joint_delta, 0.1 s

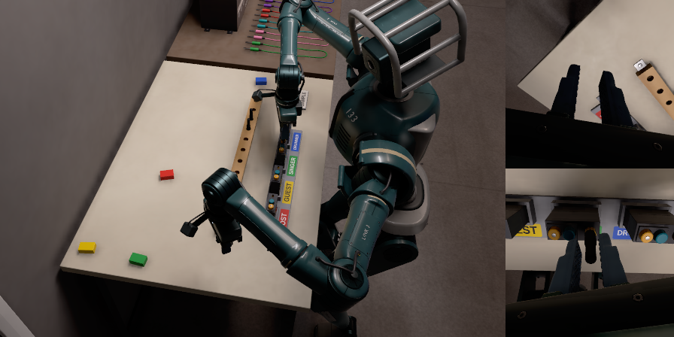R joints 111 26 -98 126 -73 81 -98, 298 -52 992, 0 0 -100, 26 -96 0, 20. L joints 111 80 -91 107 -81 107 -116, 382 409 1055, 1 0 -100, 58 -82 1, 23. Torso joints 368. Base. Camera 217 989 1995, 11 -65 -75, -98 -18 1

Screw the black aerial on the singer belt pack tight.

R476500524497493525195500 L501500500500500501500500
